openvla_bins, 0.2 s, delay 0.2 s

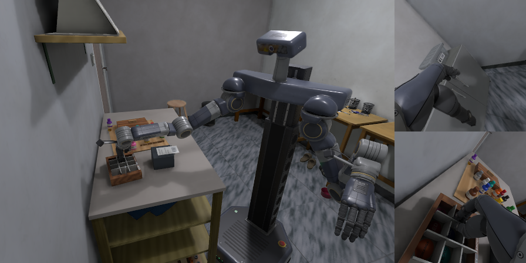R -398 143 1119, -10 86 50, -39 -49 78, 0, tips 15 41 124, 25 52 126, 7 54 125, -10 43 56, -22 42 51. L 428 271 635, -15 95 28, 57 -15 81, 96, tips 15 12 123, 21 -106 124, 4 -106 125, -13 -107 122, -28 -104 102. Base. Camera 680, 3 -90 -44

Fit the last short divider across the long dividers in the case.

128 128 128 128 128 128 20 128 124 128 129 132 128 128 132 128 128 128 129 128 128 128 128 128 128 128 128 128 255 128 128 128 128 128 128 128 128 128 128 128 128 128 128 128 128 128 128
